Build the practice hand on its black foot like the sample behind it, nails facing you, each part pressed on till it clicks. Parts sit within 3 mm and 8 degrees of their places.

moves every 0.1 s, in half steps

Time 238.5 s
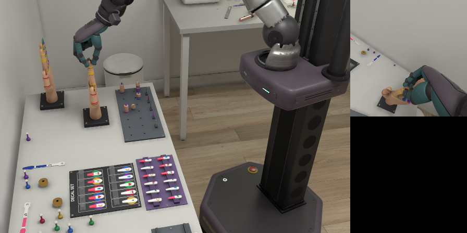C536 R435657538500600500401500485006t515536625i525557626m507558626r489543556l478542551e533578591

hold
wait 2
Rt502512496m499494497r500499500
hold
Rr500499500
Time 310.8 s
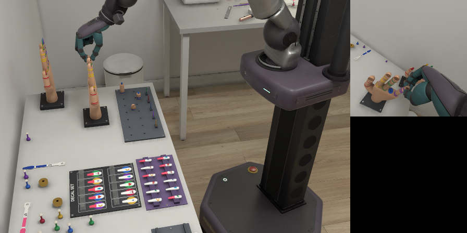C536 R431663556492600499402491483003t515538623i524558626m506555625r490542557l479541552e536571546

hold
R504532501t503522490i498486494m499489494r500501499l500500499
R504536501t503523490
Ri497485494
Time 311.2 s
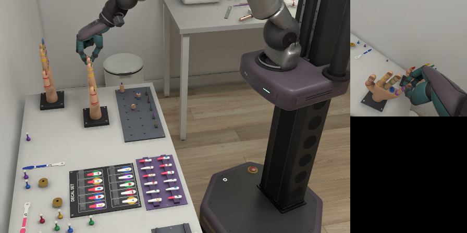C536 R432665555492600499402492483000t513544621i526559626m505550622r490543556l478542551e536571546

hold
hold
hold
R505512504t505514494i495484494m501495498
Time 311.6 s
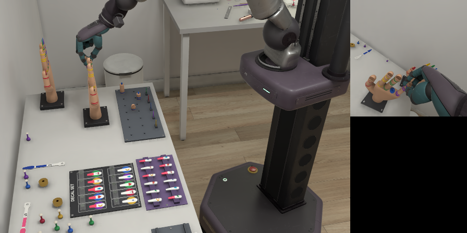C536 R431665555492600499402492483000t513546620i527560626m505549622r490543556l478541551e536571546

R503506502t504513495i495485495
R502502504
R502500504t504512495m500496498
hold
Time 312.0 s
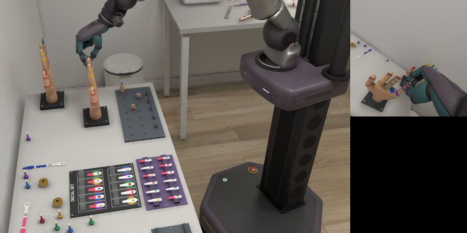C536 R431665555493600499402493482000t514546621i527561626m506549622r490543556l478541551e536571546

Rt503513494i494483494m500495497
hold
hold
hold
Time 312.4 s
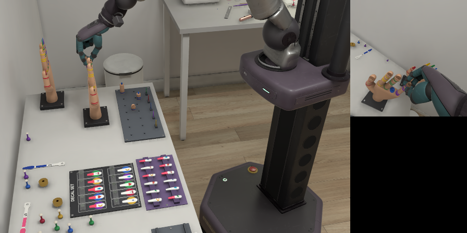C536 R432665556493600499402493482000t514546621i527561627m506549622r490543556l478541551e536571545

hold
R502502501
R503506502499500502500
R506506505497500508500
R511508506494500515500
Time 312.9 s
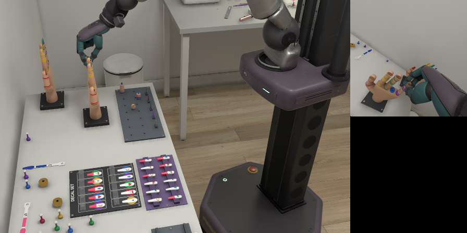C536 R432665556491600498402490482000t514546621i526561627m506549622r490543556l478541551e536571547

R515508506493500520500
R517508507493500520500m500496499e515480581
R512510507495500514500
R508512506
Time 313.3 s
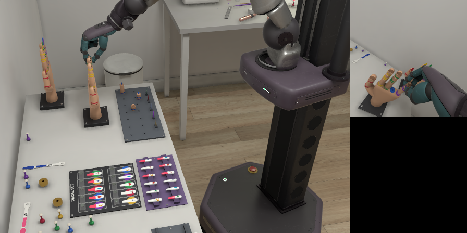C536 R434666556480598493404479483000t514545621i526561627m506548622r490543556l478541551e539567558

hold
hold
hold
hold
R498504503501500496500t502510496i496485495m500500501
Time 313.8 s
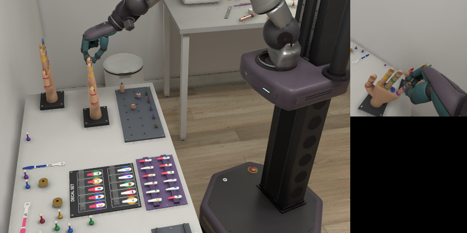C536 R434666556480598493404479483000t514545621i526561627m506548622r490543556l478541551e539567560

R495500504500500490500t501506498i496487496m500501501
Rt501504499i496488497m500502502
Rt501502499i496489497m500502501
R502502501t501502500i496490497m501503502
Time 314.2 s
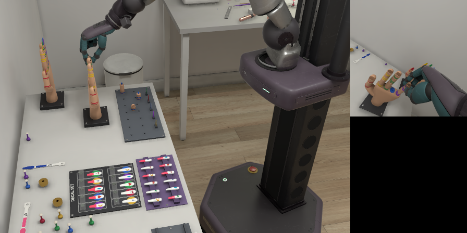C536 R433665556484598493403482483000t514544622i526561627m505548623r490543556l478541551e538568557

Rt501501500m501504502
Rt500501500i497491497
hold
Rm501505502r500500501l500500501
hold
Rt500497500i500502500m500500501r500500499l501500500
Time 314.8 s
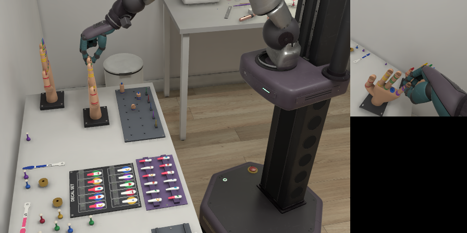C536 R433665556484598493403483483000t515543622i527561627m506548622r490543557l478542552e538568556

Rt501497500m500500501r500500499
Rt502497500
Rt500496501i500502500m500500499
Rt499495501m500501500
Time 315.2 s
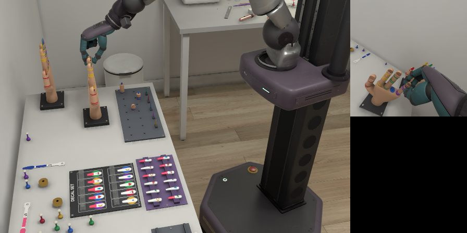C536 R433666556484598493403483483001t516540622i527565627m506547623r490543556l479542551e538568557

Ri500502500
Rt498496500i500502500
Rt498496500i501503500
Rt499495501i499502500
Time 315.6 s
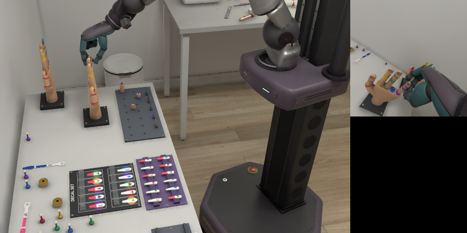C536 R433666556484598493403483483008t514535623i527567627m506548623r490543556l479542551e538568557

Rt499494501i499502500
Rt499494501i499502500
Rt499495501
Ri499502500
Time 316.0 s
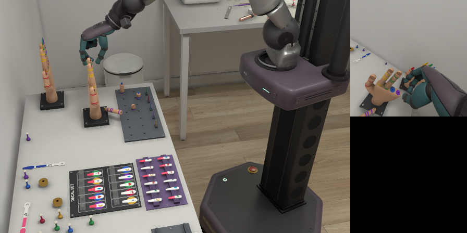C536 R433666556484598493403483483016t513528624i526570627m506548623r490543556l479542551e538568556

Rt500498500
Ri499502500
hold
Ri499502500
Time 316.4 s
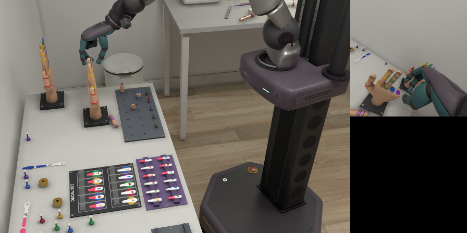C536 R433666556484598493403483483019t513526624i525572627m506548623r490543556l479542551e538568556

hold
Rt500501500i499502500
hold
hold
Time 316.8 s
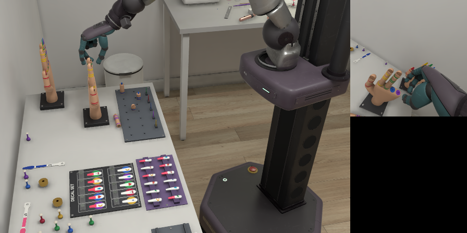C536 R433666556484598493403483483020t513527624i524574627m506548623r490543556l479542551e538568556

Ri499502500
hold
hold
Ri499501500
Rt500498500i499503500m500499499
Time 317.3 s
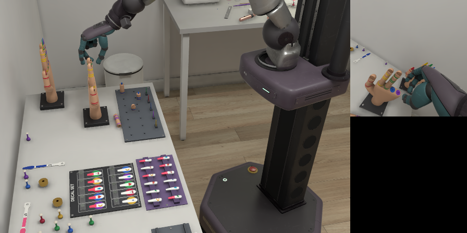C536 R433666556484598493403483483020t513527624i523576627m506548623r490543556l479542551e538568556

Rt500489502i498511501m499494492r500500501
Rt501476502i496520499m499489474r500499502l500499501
Rt502470500i495523497m501494460r500498507l500500503
Rt502472497i494516497m501500466r500499504l501498506
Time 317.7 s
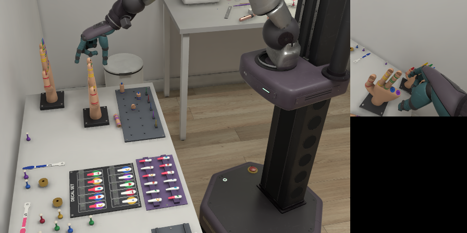C536 R433666556484598493403483483053t514500626i518599626m506538588r491541561l479541553e538568556

Ri496510497m501506479r500499507l500499504
hold
Rr500499503l500500502
Rm500501499r499500501
hold
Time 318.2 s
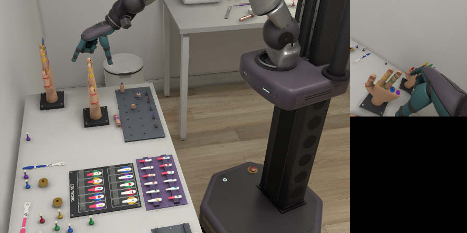C536 R433666556484598493403483483071t515488623i515605624m506544575r490540566l479540559e538568557

Rl500500502
hold
hold
Rl500499500
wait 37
R512494504500500497500t500508501i500493501
R522490507498498496500t500516501i500482502
R533486509495496494500t500515501
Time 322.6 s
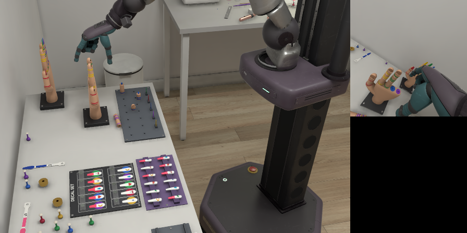C536 R435665557485599493403484483059t515496624i515597625m506544575r490540566l478539559e539567556

R540486510493494492500t500512500i500486500
R542488511492494491500t500512500i500489500
R543494509492494491500t500514500i500489500
R542498506490494490500t500512500i500488500e516490519
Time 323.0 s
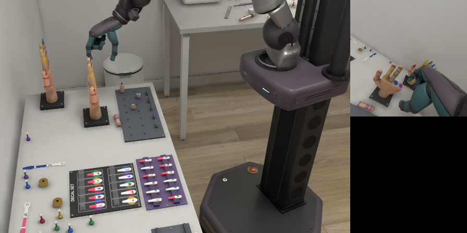C536 R441663558490599488403488480034t515513625i515580626m506544575r490540566l478539559e543565557

R542506504489494492500t500510500i500488500e510494520
R539512501487494491500t500509500i500488500
R537518500486494492500t500509500i500490500
R535524496486494492500t500510500i500494500
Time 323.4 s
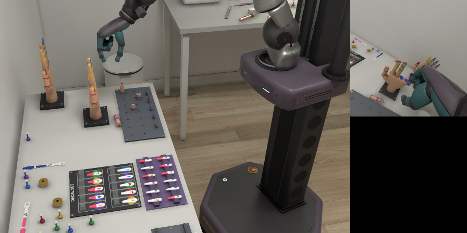C536 R448665558496598481403491477015t515525625i515565626m506544575r490540566l478539559e544564560

R532526497486496492500t500502499i500496499
R531526495484496491500t501506498i501492498m500500498r500500498l501501499
R529526494484496491500t500501500i500498500m499500500r501500500l501500500
R528528493484496491500t501505499i501496499m500500499r500500499l501500499
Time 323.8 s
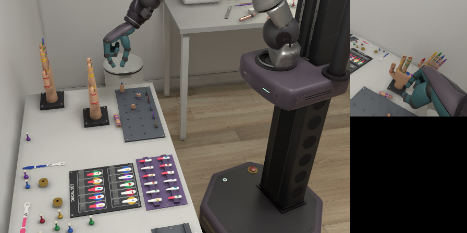C536 R454670557501596472403494476005t515531623i516558624m506544573r490540565l479539559e543565563

R526532492486496492500t501506499i501495499m500500497r500500497l500500497
R522534491485496494500t500499500i500501500m500500501r500500501l500500501
R519536491485496494500t500501500i500499500m500499500r500500501l500500501
R514538488486496492500t499497501i499506501m500500502r500500502
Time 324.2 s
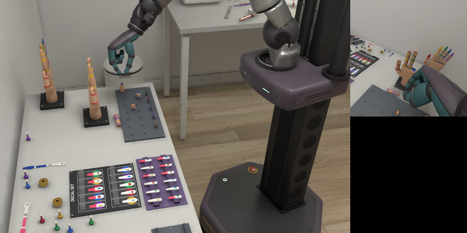C536 R458676555506593463404496474002t516533623i516557624m506543573r490540565l479539559e539567565

R511540486486496492500r500500501l500500501
R506542485486498492500i499504501
R502542487486498492500
R501542486486498492500
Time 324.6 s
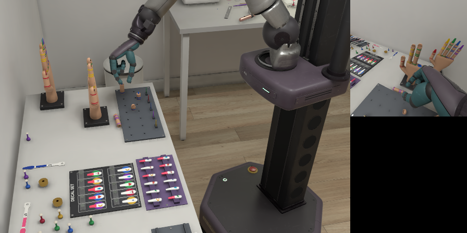C536 R459683552512589456404499472006t515532624i516561625m506544574r490540566l478539560e532572568

R501542486488498493500
R500542483488498493500
R497542483488498493500e465536521
R496544482488498493500e463538520
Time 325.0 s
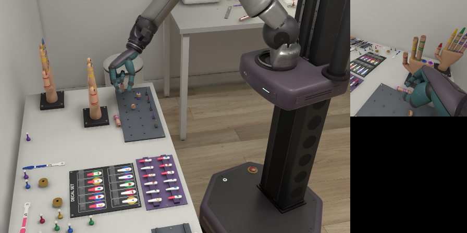C536 R459691549516585449404501471006t515532624i515561625m506544574r490540566l478539560e526578570

R492544484489498494500
R486544485492500494500
R480542483495500494500
R475542484
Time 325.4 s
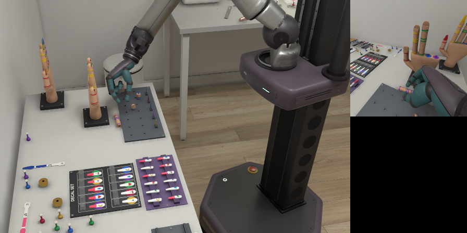C536 R456698546520581445405503470006t515532624i515561625m506544574r490540566l478539560e519585572

R472540487501500496500
R477538491
R485532494501500498500
R492522497
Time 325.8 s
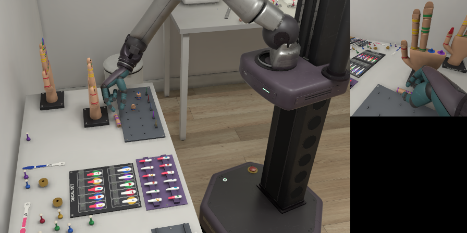C536 R452705544522581445405505470006t515532624i515561625m506544574r490540566l478539560e514591571

hold
hold
hold
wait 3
R500504500
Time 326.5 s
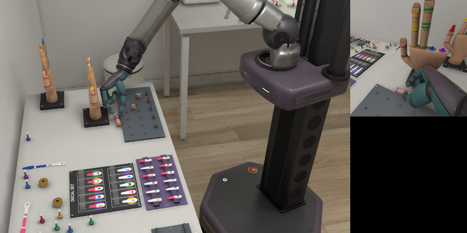C536 R452707544522581445405505470006t515532624i515561625m506544574r490540566l478539560e514593571

R500510500
R500520500
R500526500
R500528500
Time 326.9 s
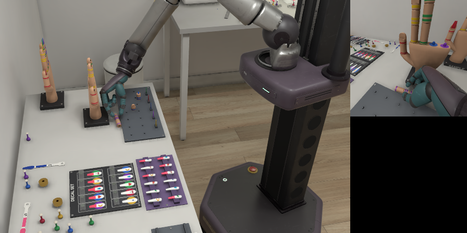C536 R451710544522581445405505470006t515532624i515561625m506544574r490540566l478539560e512595572

R500526500
R502520501
R503512500
R503506500
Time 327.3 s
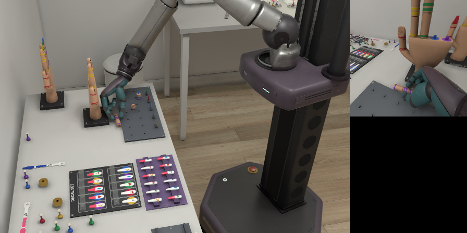C536 R451714544522581445405505470006t516532624i515561625m506544574r490540566l478539560e510598572

hold
Rt499500501
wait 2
Rt498500500
hold
Rt497500500
Rt498506500i500495500
hold
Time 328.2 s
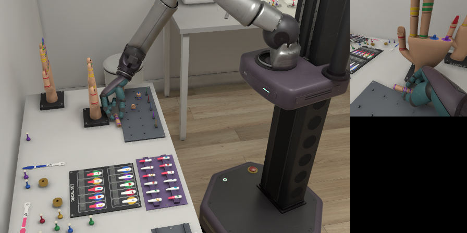C536 R451713544522581445405505470005t516532625i515561626m506544574r490540566l478539560e510598572

Rt499506500i501495500
Rt499507499i501494500
Rt498505498i500497499
Rt498509497i501493497m500500499r500500498l500500499
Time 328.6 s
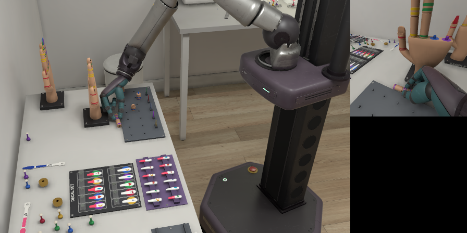C536 R451713544522581445405505470000t517535625i516556626m506544574r490540566l478539560e510598572

Rt498509497i501493497m500500497r500500497l501500497
Rt498510497i501492497
Rt498510497i501493498m500500497r500500497l501501497
Rm500500497r500500497
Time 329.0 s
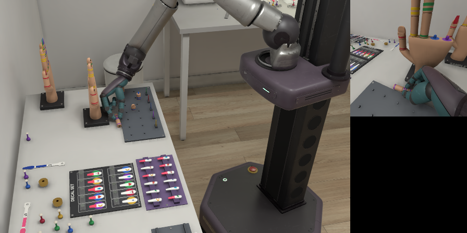C536 R451714544522581445405505470000t517536625i516556625m506544571r490540562l479539556e510598572

hold
Rm500500497r500501498l500501499
hold
R503500500
R503496500
R503490500
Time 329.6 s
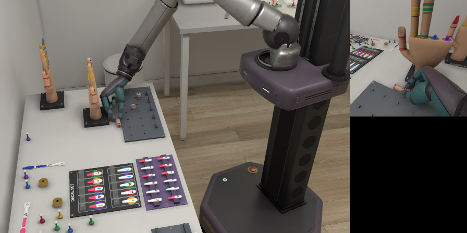C536 R451713544522581445405505470000t517536625i516556626m506544567r490541560l479541555e510598572

R503484500
R507476500i501492497l500500499
R512474501t500503499i500498499m500500499r500501499
R513474502t500503499i500498499
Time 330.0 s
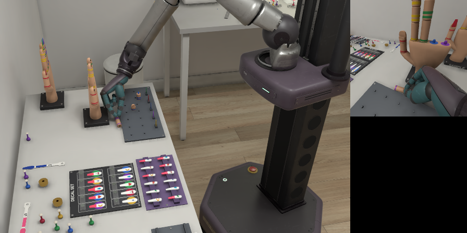C536 R452710544522581445405505470000t515541623i517552624m506544567r490541560l478541554e512595572

R515480503t500501501i500499501m500499507r500499506l500498506
R512486501t500502501
Ri500497501
Rt501505498i501495498l501500501
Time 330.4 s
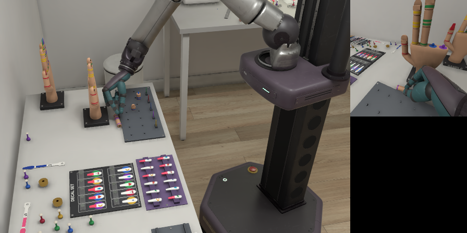C536 R454708545522581445405505470000t515541625i516553626m506543574r490540565l478539560e514592571

Rt501510497i502490497m500501498r500500498l501501498
Rt500508498i501493498m500500497r500500497
R502500501t500505499i500498499m500500497l500500497
Rl500500498
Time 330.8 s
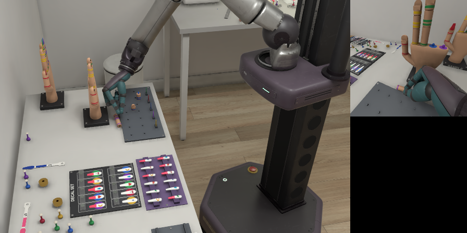C536 R454708544522581445405505470000t514540625i517551625m506543571r490540563l479539557e514592571

R503498500l500500499
Rt500502499i500501500m500500501r500500501l500500501
Rm500500502r500500502l500500502
Rm500500503r500500503l500500502
Rl500500502
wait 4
Rm500500501
hold
hold
hold
